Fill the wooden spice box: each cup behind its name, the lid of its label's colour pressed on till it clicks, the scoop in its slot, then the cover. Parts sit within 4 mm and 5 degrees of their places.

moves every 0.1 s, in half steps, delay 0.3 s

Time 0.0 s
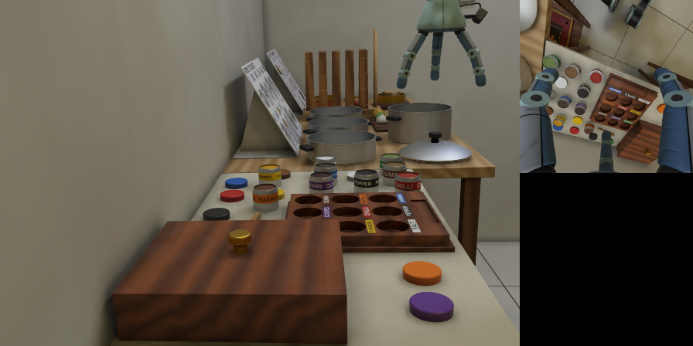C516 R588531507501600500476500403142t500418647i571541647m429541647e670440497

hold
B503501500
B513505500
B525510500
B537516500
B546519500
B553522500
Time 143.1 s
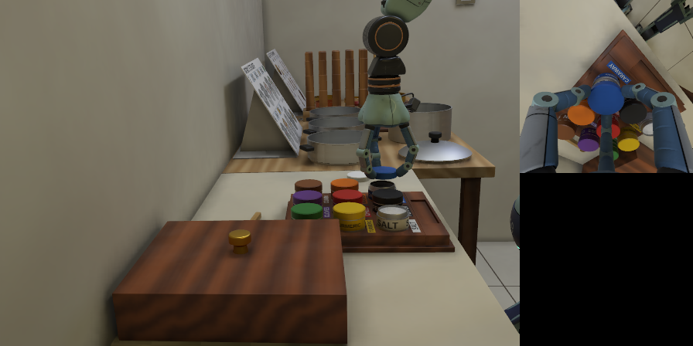C516 R557571491500600500511500401048t500467645i528516645m473516645e611440488

R500522500
R500522500
R500526500
R500524500
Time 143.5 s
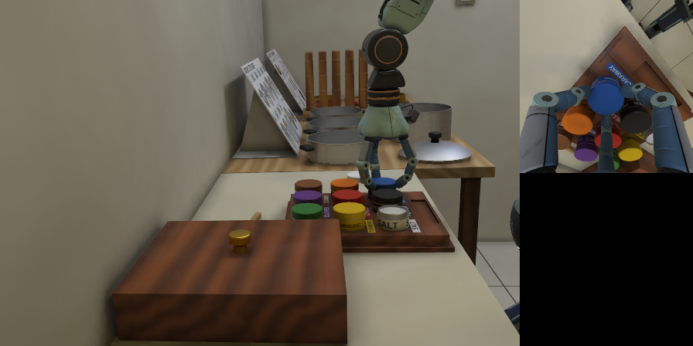C516 R556577491500600500511500401048t500467645i528516645m474516645e606442488

R502518501i462478477
R502506501
R502494501
R500484500
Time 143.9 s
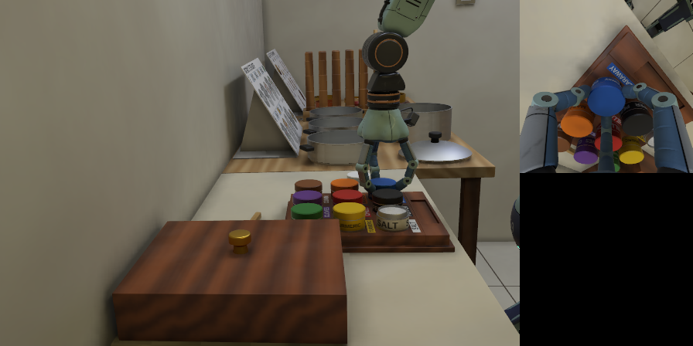C516 R556578491499600500511500401048t500467645i528516644m474515644e605443489

R500478500
R500484500
hold
hold
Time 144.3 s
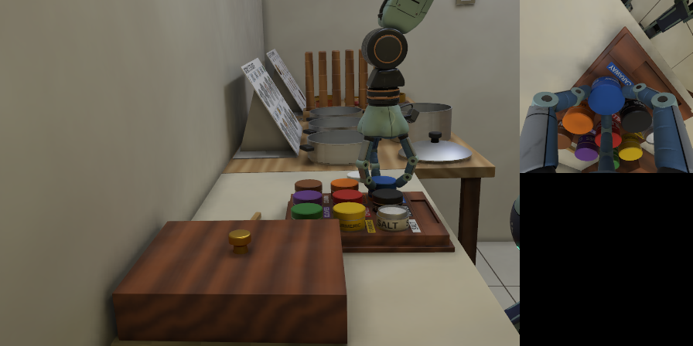C516 R556577491500600500511500401048t500467645i528517645m474515645e607442488

R500498500
hold
hold
hold
R500508500t500530486i463478477m535479477
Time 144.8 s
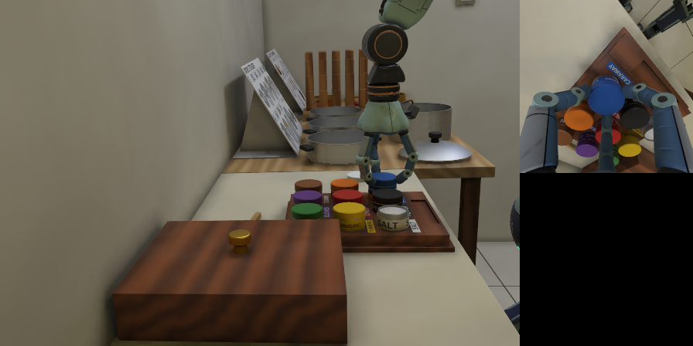C516 R556575491500600500511500401048t500467645i528517645m474515645e608442488

R500518500t500522491i472483486m527484486
R500516500t500508498i490494497m510494497
R500508500t500499500i501500500m499500500
Rt500497500i502501500m498501500
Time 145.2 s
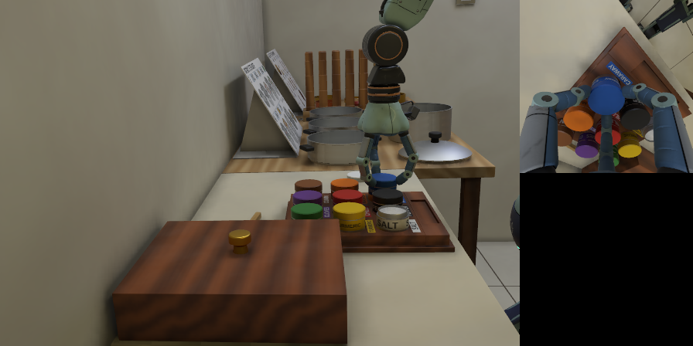C516 R556576491500600500511500401048t500467645i528517645m474516645e608442488

Ri502501500
Rt500499500i501501500
hold
hold
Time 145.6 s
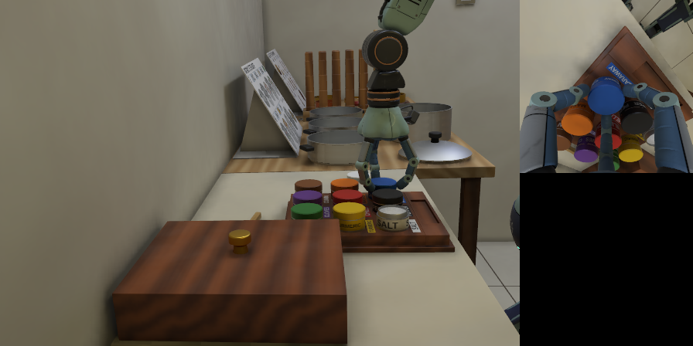C516 R556577491500600500511500401054t500464646i530518645m471517645e606443488

R501486506t500495500i505503500m494504500
R500474514t500494501i505503501m493504501
R499470538i505502501m494503501
R498474565i503501501m496502501
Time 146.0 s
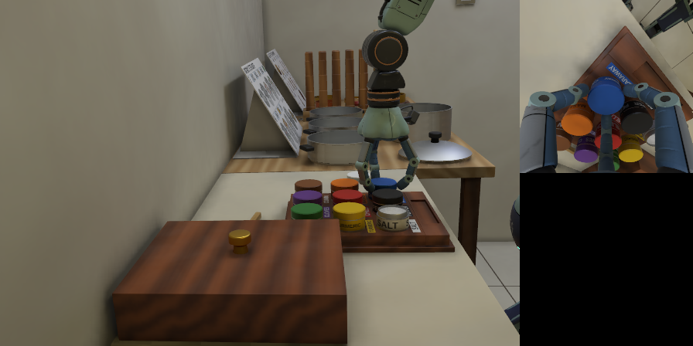C516 R556577491500600500511500401055t500463646i531519645m471517645e606443488

R500484588
R501494601
R501500605
R500502607503500499500
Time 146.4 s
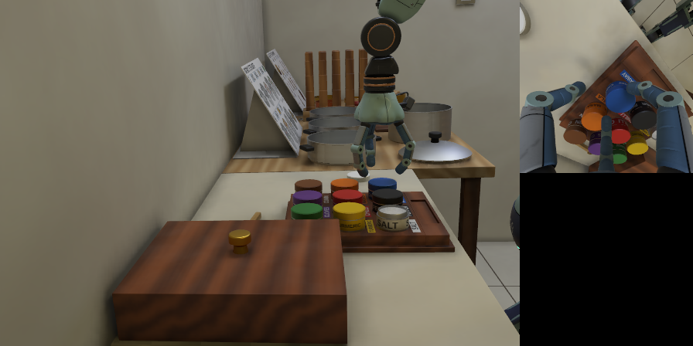C516 R556571501500600499511499401068t500457646i536521646m464521647e611441490

R501504605
R501508605
R499518602
R501528594
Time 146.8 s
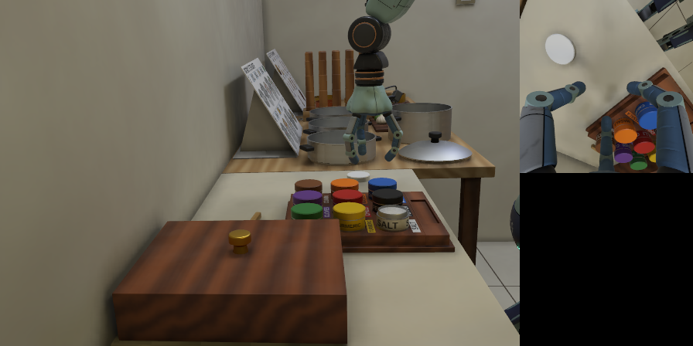C516 R556571524500600499511499401069t500457647i537521647m463521647e608442495

R502538568
R500544540
R499534516
R500518504
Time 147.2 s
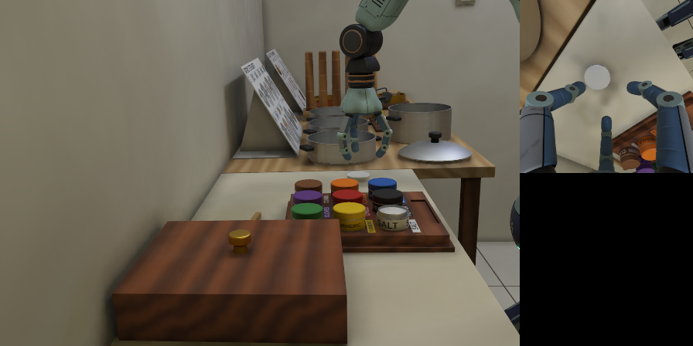C516 R557574543500600499511499401069t500457647i537521647m463521647e602447505

R500508500
hold
hold
hold
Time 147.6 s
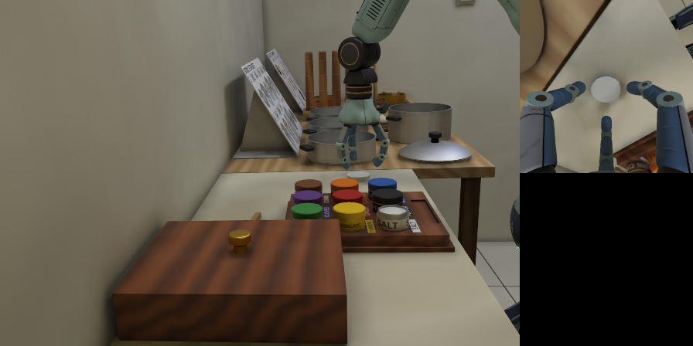C516 R557582549500600500511500401069t500457647i537521647m463521647e597451511

R500510500
R498522499
R498534499
R497536501t500506500i495497500m505497500
R498528499t500504499i495497499m505497499
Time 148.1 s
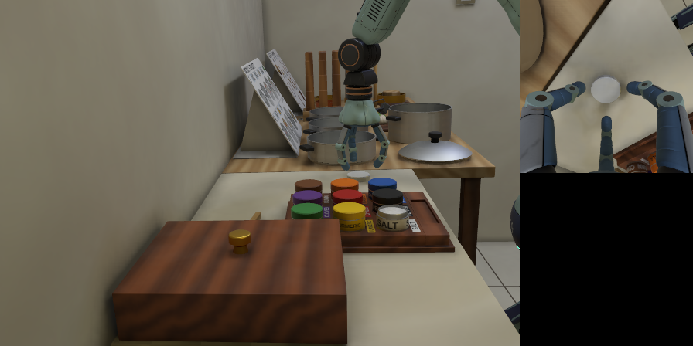C516 R557583549500600500511500401069t500457647i537521647m463521647e597452511

R498518499t500515496i481489494m519489494
Rt500504500i496498500m504497500
Rt500499501i501501501m499500501
R500502500t500512497i485491495m515491495
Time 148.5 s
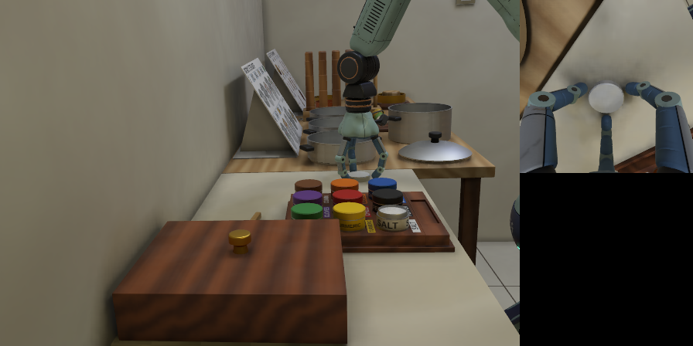C516 R556590549500600500511500401062t500461646i533519646m467520646e593455514

Rt500527490i469482485m531482484
Rt500534484i461477475m539478474
Rt500531485i464478477m536479477
R500500500t500528488i467480481m533481481
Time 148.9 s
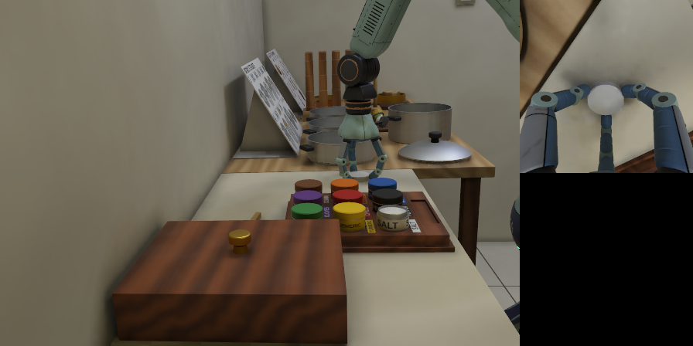C516 R556590549500600500511500401050t500466646i528516645m472516645e593456514

R501484498t500526489i469481483m531482483
R500462493t500525490i470481484m530483484
R499440476500498500500t500524491i471482485m529483485
R498428458500496500500t500523491i472482485m528483485
R497430434500492500500m527483485
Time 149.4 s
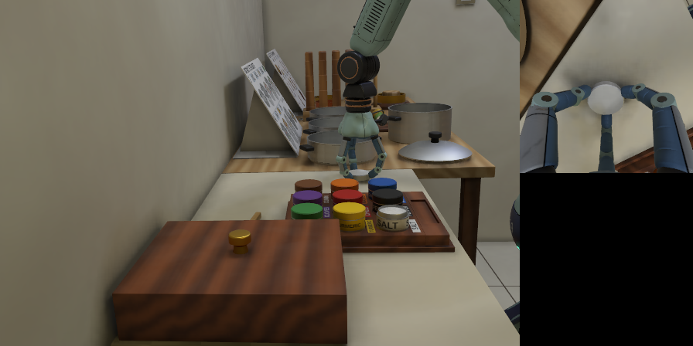C516 R556588548500600500511500401048t500467645i527516645m473516645e593455513

R496440414500490500500t500522491i472483485m527483486
R495456401498490499500m526483486
R493470396498488499500i473483486
R496480392498488499500
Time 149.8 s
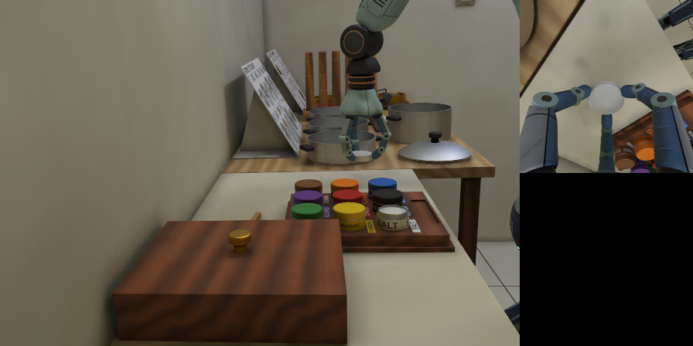C516 R556573537499600500515501401048t500467645i528516645m474516645e602447503

R497488391498488499500
R493494389498488499500
R493498389497488501500
R494500387497488501500
